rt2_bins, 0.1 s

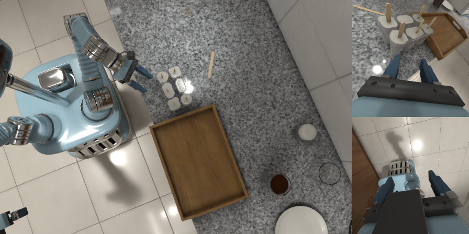R 423 -202 935, 0 0 -100, 0 -100 0, 94. L 144 448 960, 64 50 -58, 71 -67 21, 52. Camera 409 459 2004, -10 4 -99, 38 93 0

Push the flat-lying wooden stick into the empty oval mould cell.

0 128 128 128 128 128 128 0 120 134 129 139 132 130 113
